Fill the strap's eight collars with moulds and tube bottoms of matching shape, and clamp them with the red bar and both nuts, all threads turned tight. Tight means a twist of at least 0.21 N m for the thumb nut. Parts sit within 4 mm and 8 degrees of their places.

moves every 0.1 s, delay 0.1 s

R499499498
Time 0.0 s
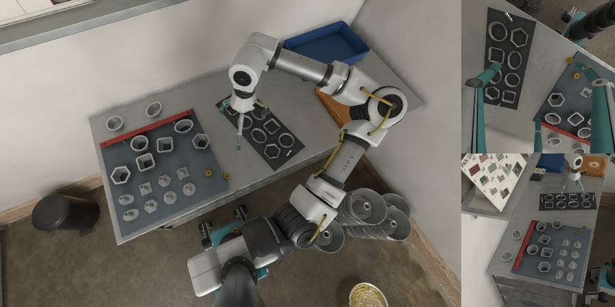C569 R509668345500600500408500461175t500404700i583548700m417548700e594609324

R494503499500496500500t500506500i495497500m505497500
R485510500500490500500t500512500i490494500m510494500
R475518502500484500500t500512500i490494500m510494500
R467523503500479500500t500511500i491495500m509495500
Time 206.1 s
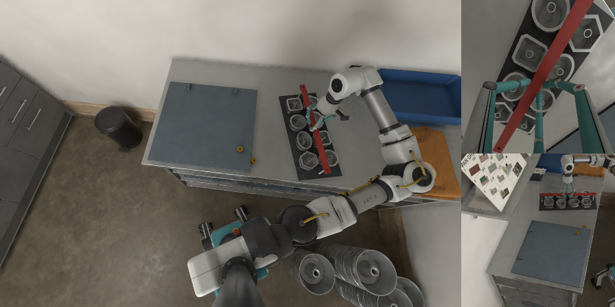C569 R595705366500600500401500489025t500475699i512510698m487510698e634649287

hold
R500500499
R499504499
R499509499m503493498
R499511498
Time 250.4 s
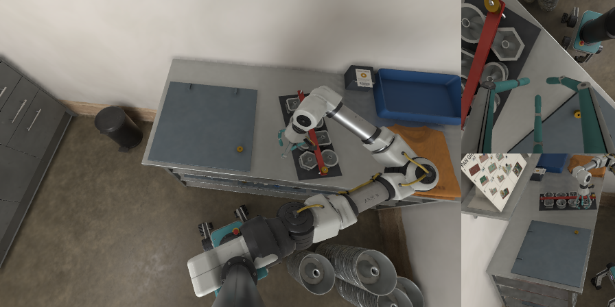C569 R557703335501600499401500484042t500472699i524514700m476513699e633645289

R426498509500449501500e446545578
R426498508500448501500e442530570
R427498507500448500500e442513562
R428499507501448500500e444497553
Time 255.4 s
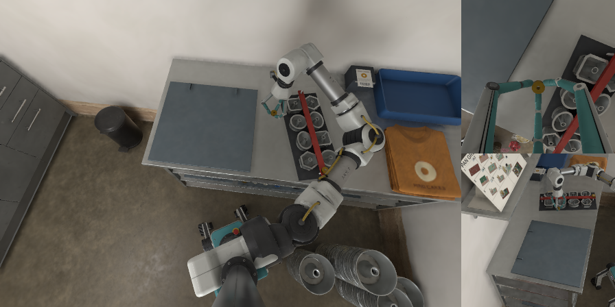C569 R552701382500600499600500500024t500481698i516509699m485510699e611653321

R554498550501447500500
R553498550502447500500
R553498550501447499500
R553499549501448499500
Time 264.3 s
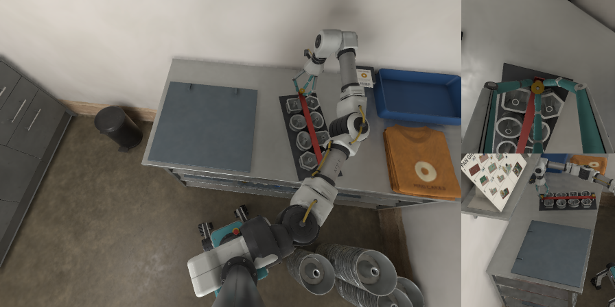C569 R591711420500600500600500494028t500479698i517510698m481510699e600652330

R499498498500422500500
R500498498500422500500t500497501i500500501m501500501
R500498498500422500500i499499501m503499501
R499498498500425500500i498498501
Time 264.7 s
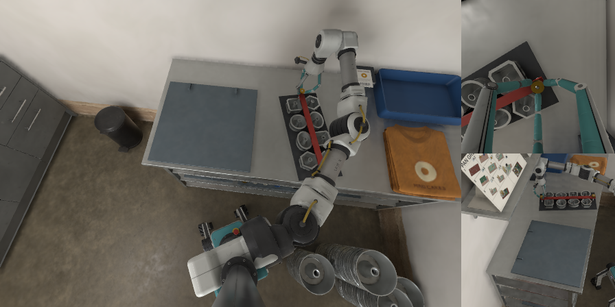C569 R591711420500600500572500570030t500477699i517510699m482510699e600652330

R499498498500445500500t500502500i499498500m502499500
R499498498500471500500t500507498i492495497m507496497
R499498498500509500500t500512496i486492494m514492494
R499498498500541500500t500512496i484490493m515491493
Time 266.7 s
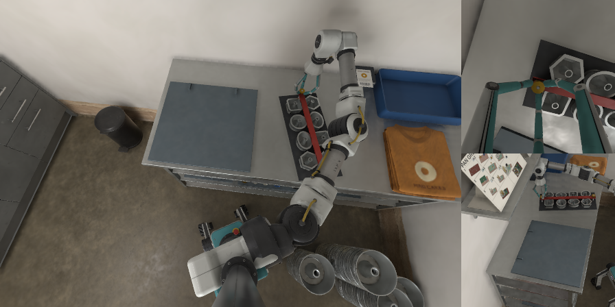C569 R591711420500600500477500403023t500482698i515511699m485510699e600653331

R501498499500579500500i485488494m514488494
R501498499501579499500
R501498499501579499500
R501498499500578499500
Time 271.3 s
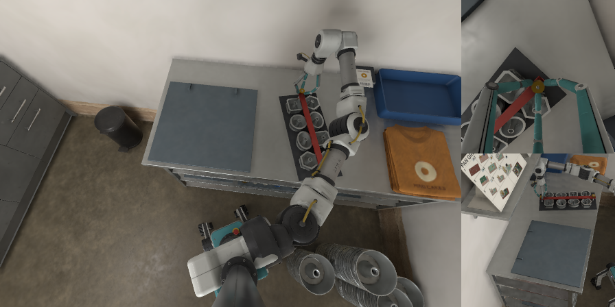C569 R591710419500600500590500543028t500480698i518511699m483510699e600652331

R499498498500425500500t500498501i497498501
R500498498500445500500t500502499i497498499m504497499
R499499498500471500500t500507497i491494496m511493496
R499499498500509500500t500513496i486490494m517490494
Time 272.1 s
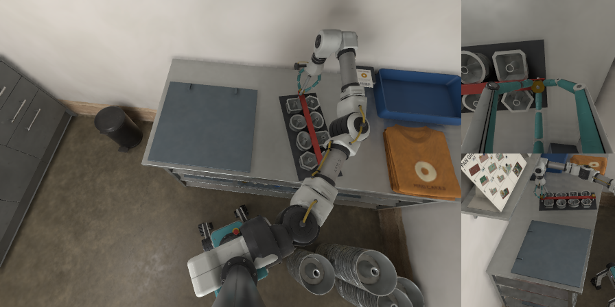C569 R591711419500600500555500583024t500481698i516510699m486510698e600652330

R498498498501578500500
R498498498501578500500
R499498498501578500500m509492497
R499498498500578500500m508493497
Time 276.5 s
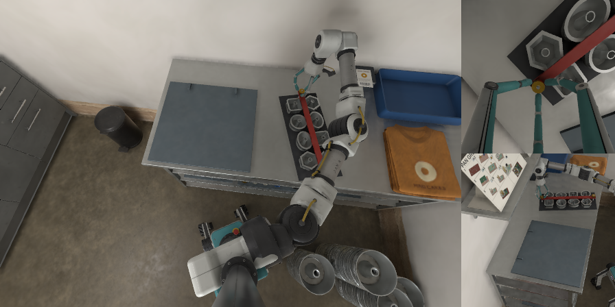C569 R591711419500600500415500447033t500478699i519512699m481512699e600653331

R499499498500422500500t500499500
R499499498500422500500i501500500
R499498498501421500500
R499498498501421500500
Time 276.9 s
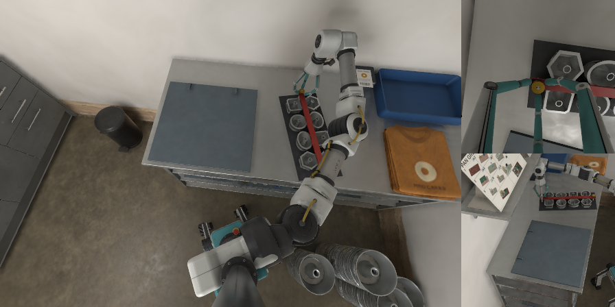C569 R591711419500600500482500402034t500477699i520512699m480512699e599653331

R500498498501421500500
R500498498500422500500
R500498498500422500500
R499498498500422500500
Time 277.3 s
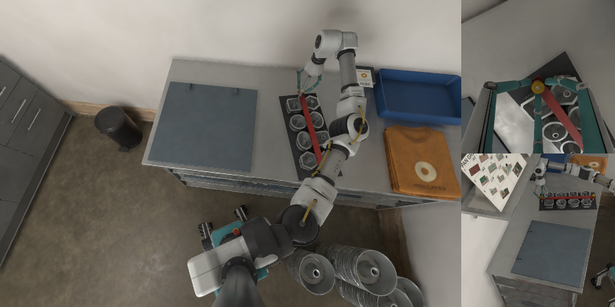C569 R591711419500600500561500421034t500477699i521512699m480512699e600653330

R499498498500422500500
R499498498500421500500
R499498498500421500500
R499499498500421500500
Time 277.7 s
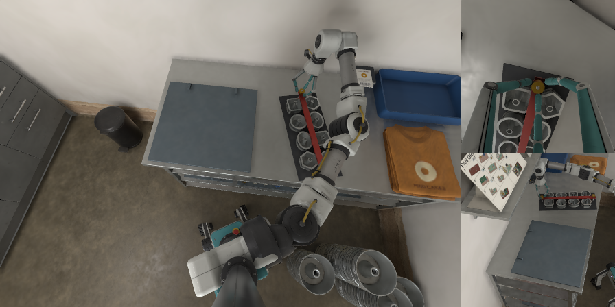C569 R591711419500600500600500493034t500477699i521512699m480512699e600652330

R499498498500422500500
R500498498500422500500t500502500i498499500m501499500
R499498498500422500500t500504500i496498500m503498500
R500498498500425500500t500504500
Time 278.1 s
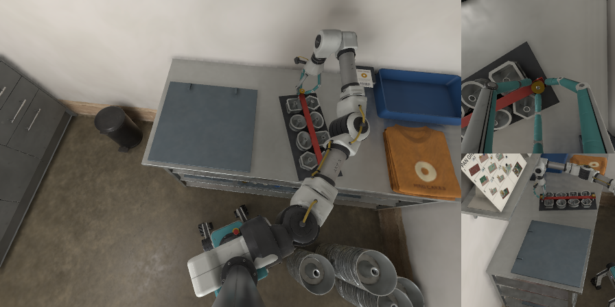C569 R591711419500600500572500569033t500478699i520512699m480511699e600652330

R499498498500445500500t500504500i496498500m503498500
R499498498500471500500t500499500i497498500m503498500
R499499498500509500500t500504499i495497499m504498499
R500499498500541500500t500509497i491494497m510495497
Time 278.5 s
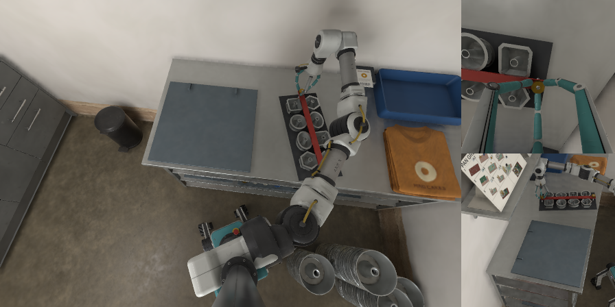C569 R591711419500600500525500597027t500479700i516510700m483509699e600651330

R499499498500563500500t500511497i490493496m511495496
R499498498501573500500t500510497i487494495m511493496
R499498498501577500500m510492496
R500498498501578500500t500510497m510491496
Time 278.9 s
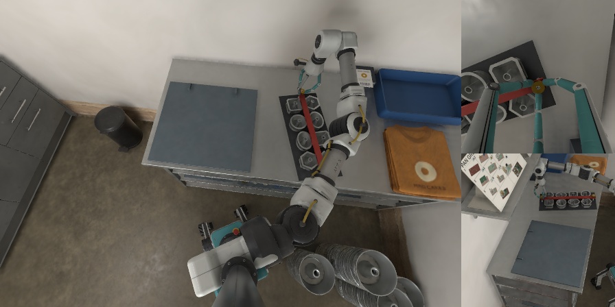C569 R591711419500600500577500564024t500482699i516508699m485510699e600652330

R500498498500578500500i486496496m511491496
R499498498500578500500
R499498498500578500500t500511497
R499498498500579500500i485495495m512491495
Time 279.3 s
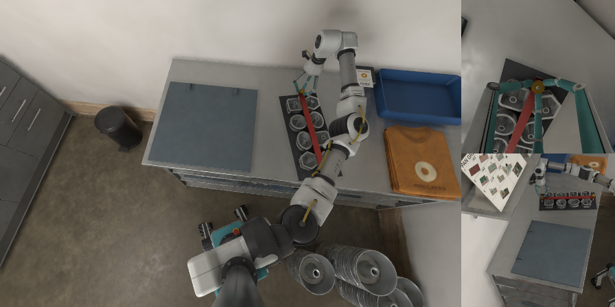C569 R591711419500600500599500486024t500482699i516509699m484509699e600652330

R499498498500579500500i485494495m513490495
R499498498500579500500
R499498498501578500500t500511497i484494495
R499498498501578500500
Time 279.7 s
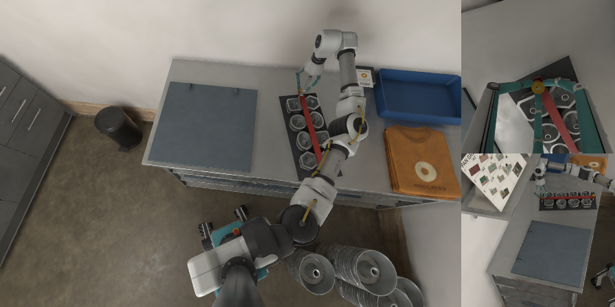C569 R591711419500600500556500417023t500482699i516509699m484509699e600653330

R499498498500578500500i483494494m514489494
R499498498500579500500t500512496
R499498498500579500500m515489494
R499498498500578500500i483493494
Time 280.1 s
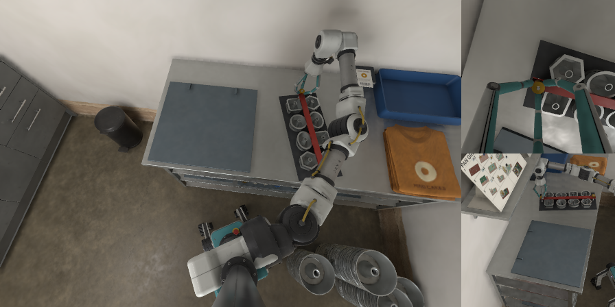C569 R591711419500600500476500403023t500482699i516509699m484509699e600653330

R499498498500578500500
R499498498500578500500
R498498498500579500500
R498498498500579500500i482493494m515488494
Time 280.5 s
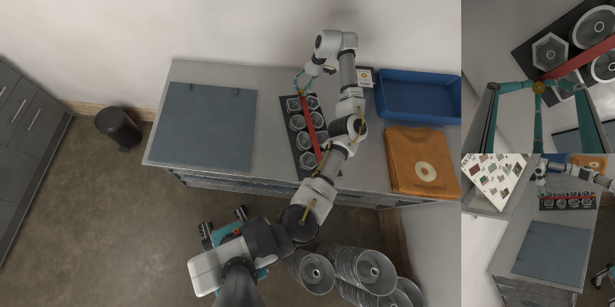C569 R591711419500600500412500452023t500483698i516509699m484509699e600654330

R498498498500579500500
R499498499500578500500
R499498499500578500500
R499498499500578500500
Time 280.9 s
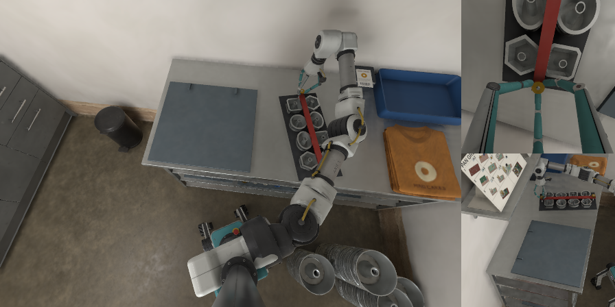C569 R591711419500600500406500533023t500482699i515509699m484509699e599655331

R499498499500578500500
R499498499501575500500
R499498499501556500500
hold
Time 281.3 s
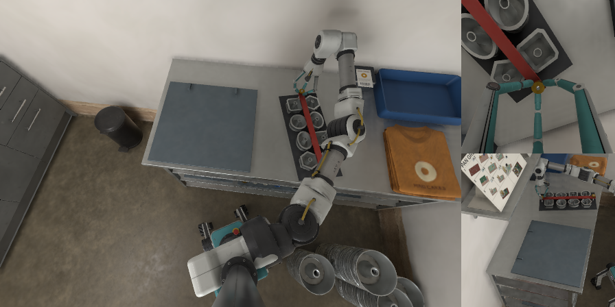C569 R591711419500600500459500591023t500482699i515509699m484509699e599655331

R500498499500514500500
Ri482495494m516489494
hold
hold
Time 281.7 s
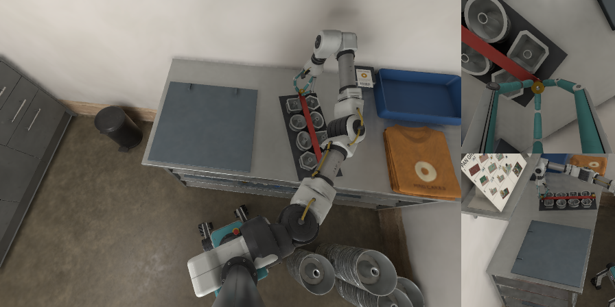C569 R591711419500600500478500598023t500482699i515509699m484508699e599655331

Rt500510498i487496496m512492496
R500498498500496500500t500503499i496498499m504497499
R500498498500477500500t500499500i501500500m499500500
R500499498500456500500t500499500i501501500m499501500
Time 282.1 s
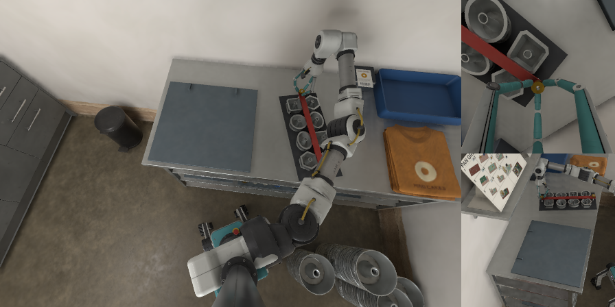C569 R591711419500600500476500597025t500481699i516509699m483509699e599655331

R500499498501439500500t500499500i501501500m499501500
R500498499501430500500t500498500i502501500m499502500
R499498499501427500500m499501500
R499498498500426499500t500499500
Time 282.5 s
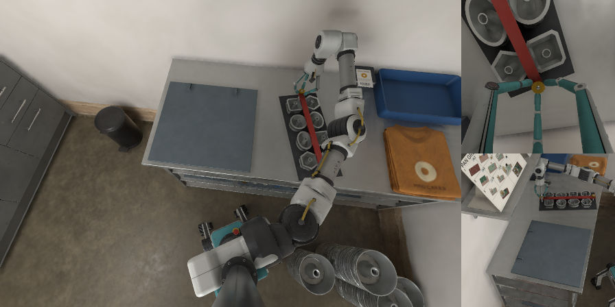C569 R591711419500600500425500566030t500479699i518511699m481510699e600655331

R499498498500426499500
R499498498500425499500t500499500i502501500m499501500
R500498498500425500500
R500499498500425500500
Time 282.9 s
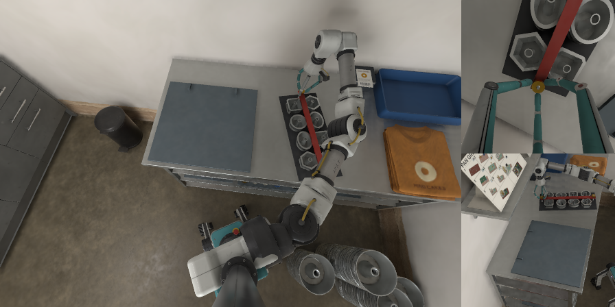C569 R591711420500600500400500492032t500477699i519512699m480511699e599654331

R500499498500426500500t500499500i501500500m499501500
R499498498500426500500
R499498498500426500500
R499498498500425500500
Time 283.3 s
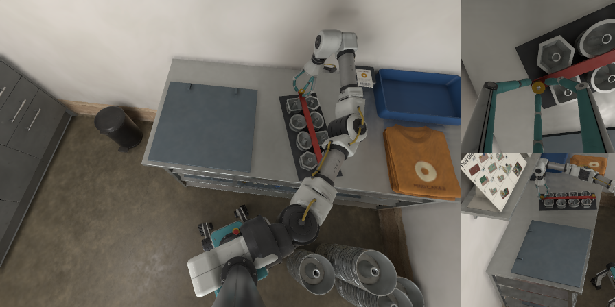C569 R591711419500600500436500424035t500476699i520512699m479512699e600654331

R499498498500425500500
R499498498500425500500
R499498498500426500500
R500498498500426500500
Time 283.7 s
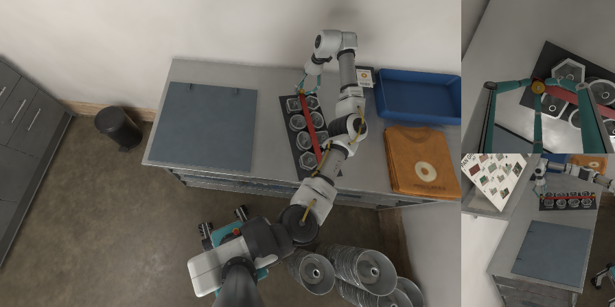C569 R591711419500600500510500400035t500476699i520512699m479512699e599653331

R500498498500426500500
R499498498501425500500
R499498498501425500500
R499498498500425500500
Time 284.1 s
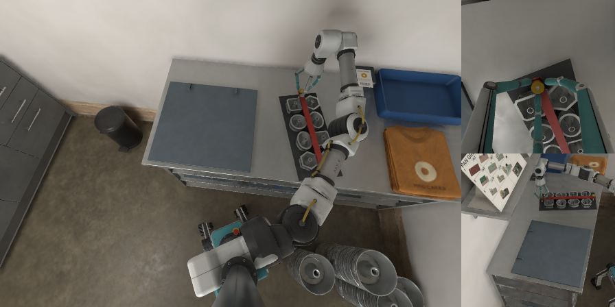C569 R591711419500600500578500437035t500476699i520512699m479512699e600653331

R500499499500425500500
R499499499500426500500t500502500i498498500m502499500
R499498499500426500500t500508500i493496500m507496500
R499498498500429500500t500503500i499499500m502499500
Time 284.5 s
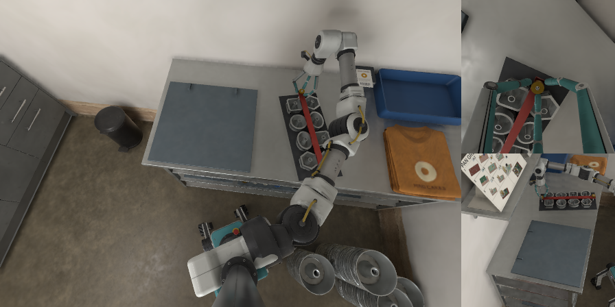C569 R591711420500600500599500512032t500478699i519511699m480511699e600653330

R500498498500447500500t500508497i489494496m511494496
Rt500521492i475485488m527485488
Rt500533486i461478479m541478479
R500498498500500500500t500534486i461478479m541478478
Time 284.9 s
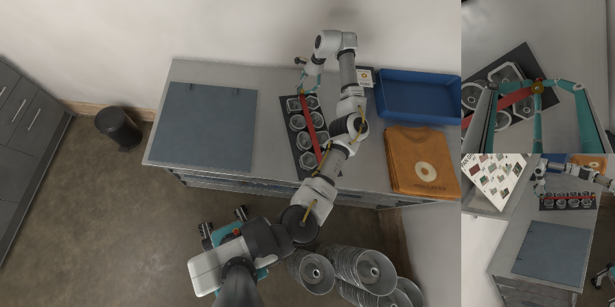C569 R591711420500600500579500561023t500481698i514507698m484508698e600652330

R500498498500521500500t500533486
R500497498500543500500i461481479m540477478
R500497498500561500500i460482479m539475478
R500497498500570500500t500531487i458485479
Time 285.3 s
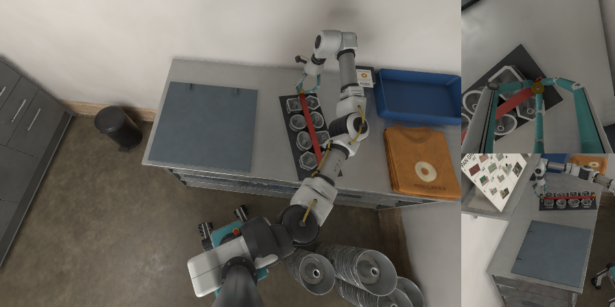C569 R591711420500600500591500542021t500483697i516503698m487512698e600652330

R500497498501574500500i457486479m536471479
R500497498501575500500
R500497498501574500500t500527490i460489482m532472482
R500498498500574500500t500520493i468494488m524476487
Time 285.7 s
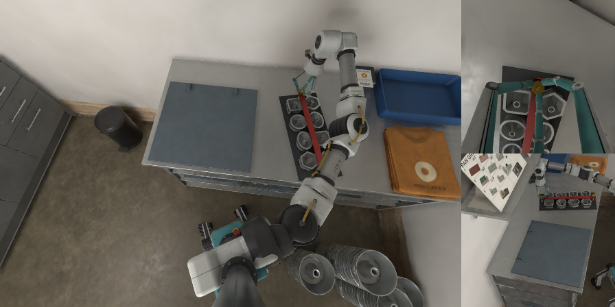C569 R591711419500600500594500467021t500483697i515504698m486511698e600653330

R500498498500574500500
R499498498500574500500i470492488m527478486
R498498497500574500500t500522492i470489487m532478484
R497498497500573500500t500526491i467485484m538477481
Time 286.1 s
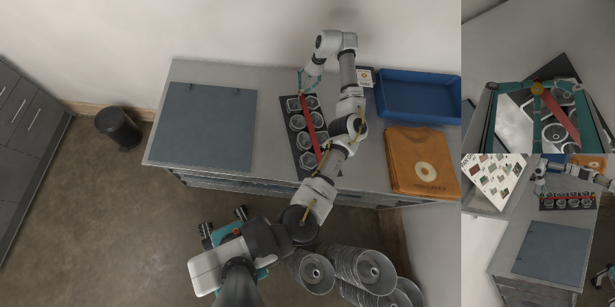C569 R592712420500600500543500410022t500483697i512508698m481508699e599653330

R497498498500573500500t500529489i463483481m542475478
R497498498501573500500t500530488i462482480m543474476e497498504
R497498499501574500500t500529488i461482479
R497497499501574500500
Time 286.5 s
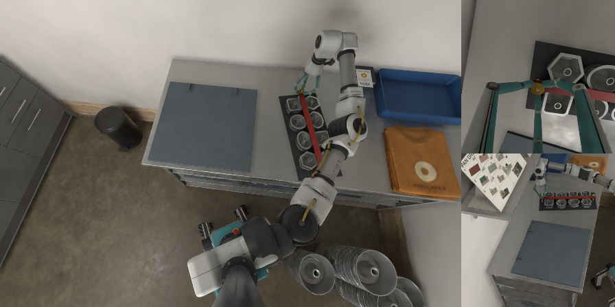C569 R592712419500600500467500406021t500484697i513508698m483509699e599654331

R497497499501574500500m541473477
R497498500500574500500
R498498500500573500500t500528489i460483479m542472476
R498498501500573500500
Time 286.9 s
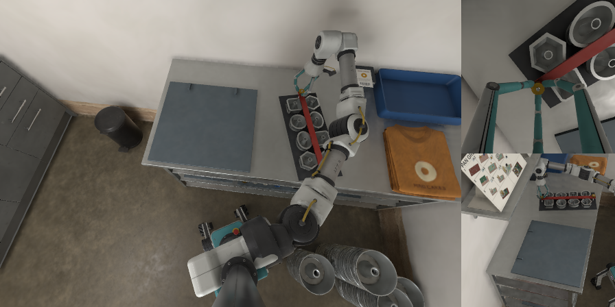C569 R591712419500600500410500457021t500484697i513508698m483510698e600653330

R498498501501574500500
R499498501501573499500i458485479
R499498500501566499500i456486479m539470477
R499497500500556500500
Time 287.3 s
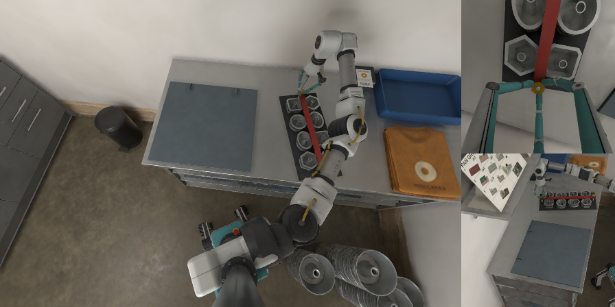C569 R591712419500600500405500532021t500484697i515505698m486512698e600654331

R500498500500538500500i455489478m537468476
R500498500
R500498500501509500500
Ri454490478m536467476
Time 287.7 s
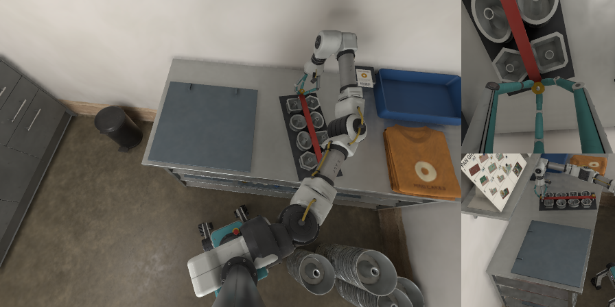C569 R591712419500600499426500567021t500483697i516505698m486511698e600654331

hold
Ri454491478m536466476
R500497500500503499500
R500498500500515499500i454492478m536465476
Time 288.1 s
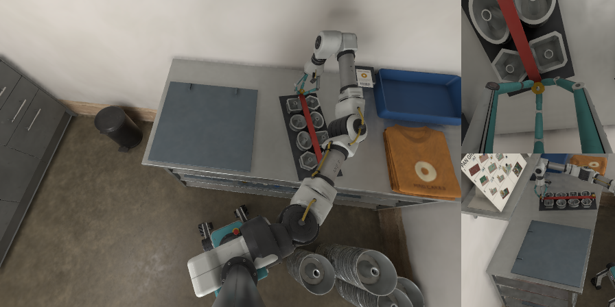C569 R591712419500600500427500568021t500483697i515505698m486511698e600654331

R500498500500527500500
R500498500501527500500i453493478
R501498500m536467476
hold
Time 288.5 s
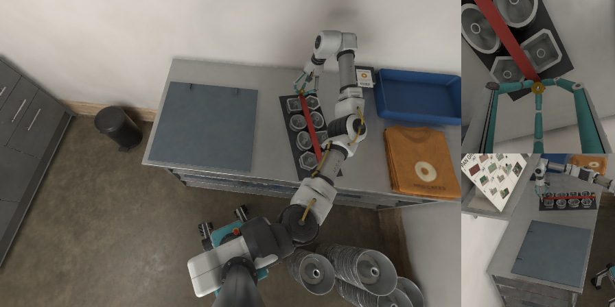C569 R591712419500600500444500583021t500483697i515506698m485510698e600654331

Ri453493478m536465476
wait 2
Rt500522492i465489484m528473483
Rt500507498i487498496m510490496
Rt500499500i500501500m499500500
Rt500499500i500502500m499501500
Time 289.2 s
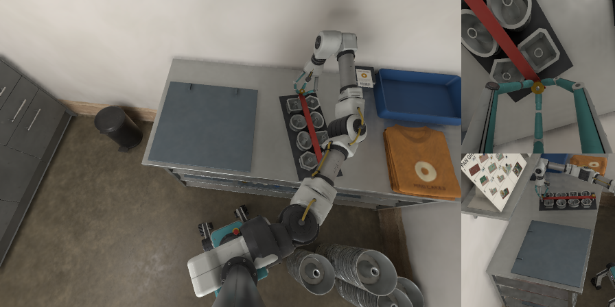C569 R591712420500600500448500585022t500482698i516505698m485510698e600655331

R500498499500501500500t500499500i500502500m497500500
Rt500501500i492501499m504496499
Rt500515496i475491492m521486492
R500498499t500528490i461482482m536478483
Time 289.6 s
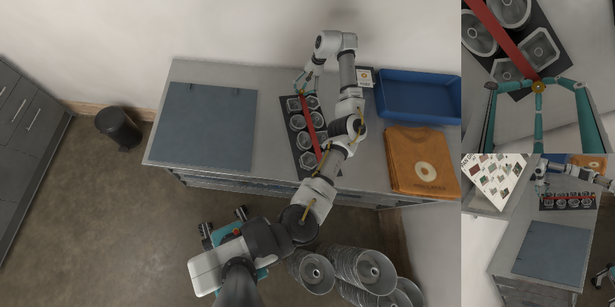C569 R592711420500600500449500586026t500480698i519506699m484510698e600654331

R500498499t500532486i457480477m539477478
Rt500531487m539477479
Ri457481478
R500497500501498499500t500529488m538476479
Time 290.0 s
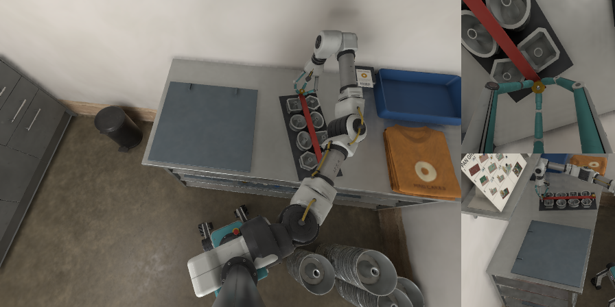C569 R592712420500600500449500586021t500483697i517504698m487510698e600654331

R500498500500492499500
R500498500500484500500
R500498500500473500500
R500498500501462500500
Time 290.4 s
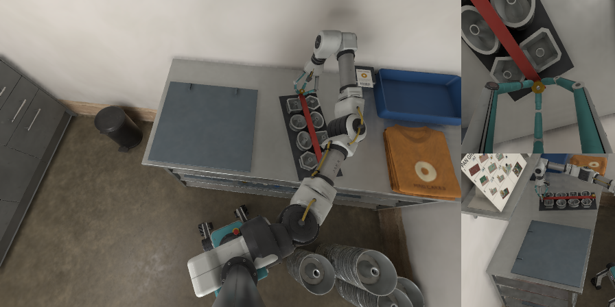C569 R592712420500600500442500581021t500483697i517505698m486509698e600654331

R500497500501449500500
R500497500501437500500
R500497500500429500500
R500497499500426499500i456482477
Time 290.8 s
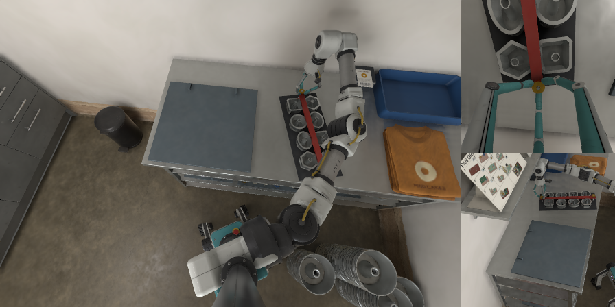C569 R592712420500600500409500541021t500483697i517504698m487510698e600654331

R499497499501424499500
R499497499501424500500t500528489m537474479
R499497499501424500500
R500497499500424500500
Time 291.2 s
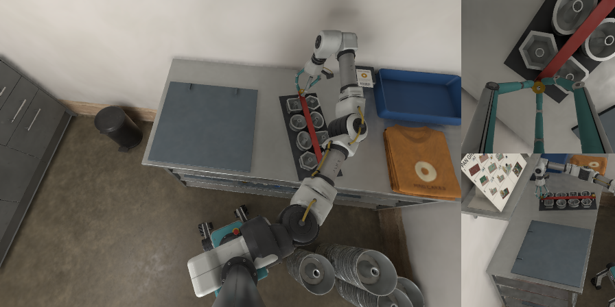C569 R592712420500600500406500465021t500484697i517504698m487511698e600654331

R499497499500423499500i455482477m538473478
R499497499501423500500
R499497499501423500500
R500497499501424500500
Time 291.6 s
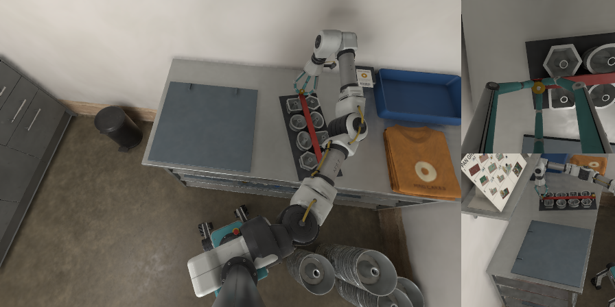C569 R592711420500600500460499408021t500484697i517505698m486510698e599653331

R500497499501424500500
R500497499501424500500
R500497499501424500500
R500497499501424500500
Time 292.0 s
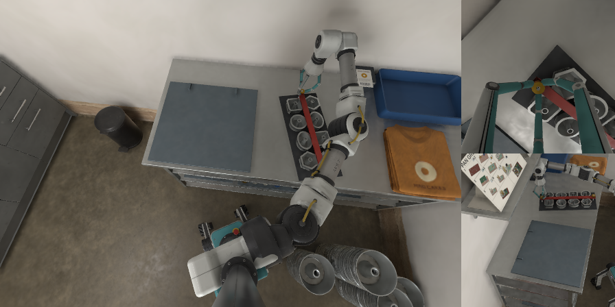C569 R591711420500600500538500408021t500484697i515506698m485510698e600653331

R499497499501424500500i458481478m541476478
R499497499501424500500
R499497498500424500500i461479478m543478477
R500497498500428500500
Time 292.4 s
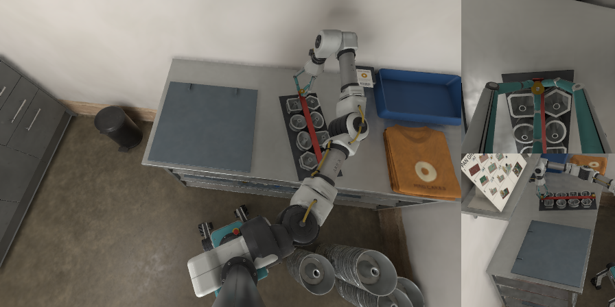C569 R591711420500600500593500464021t500483697i514507698m483508698e600652331

R500498498500447500500t500528489m544479477
R500498498501469500500
hold
Ri461479478m544479476
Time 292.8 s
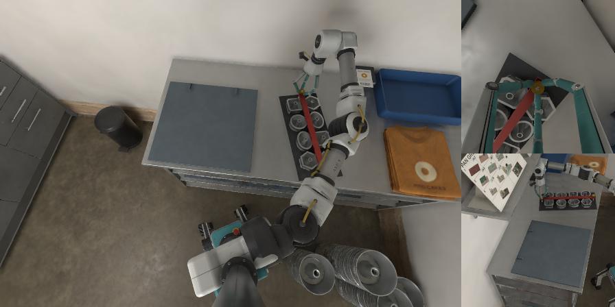C569 R591711420500600500598500518021t500483697i514506698m484509698e600652331

hold
hold
Rt500521492i469485485m534483484
Rt500507498i489495496m512494496
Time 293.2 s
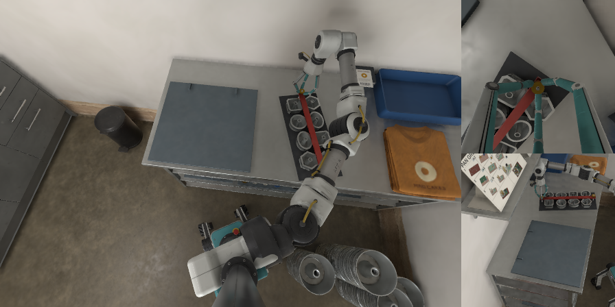C569 R591711420500600500598500520021t500483697i515504698m485510698e600652331

R500497499500500500500t500499500i500501500m499500500
Rt500499500i500501500m498500500
R500498499t500499500i501502500m498501500
R500496498t500499500i501502500m499501500
